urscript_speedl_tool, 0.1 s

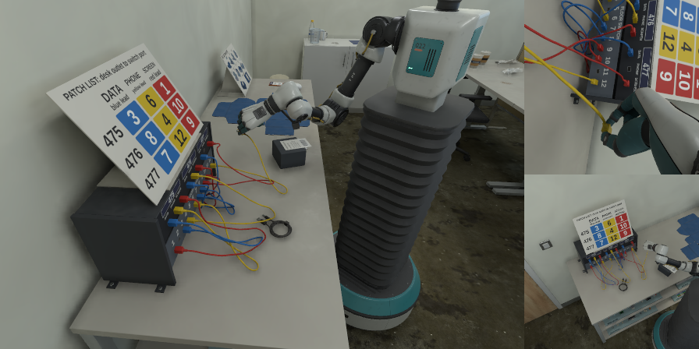R -74 506 985, -52 70 50, -69 0 -72, 2, tips 15 35 124, 16 59 126, 7 45 63, -10 42 56, -22 42 51. Base. Camera 683, 0 58 81, 100 0 0

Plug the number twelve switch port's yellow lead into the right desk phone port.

speedl(in_tool([-0.002, 0.113, -0.082, -0.51, -0.01, -0.51]), a=5)
rq_move(255)
set_thumb([0.000, 0.000, 0.000])
set_index([0.000, 0.000, 0.000])
set_middle([0.000, 0.000, 0.000])
set_ring([0.000, 0.000, 0.000])
set_little([0.000, 0.000, 0.000])
set_base([0.000, 0.000, 0.00])
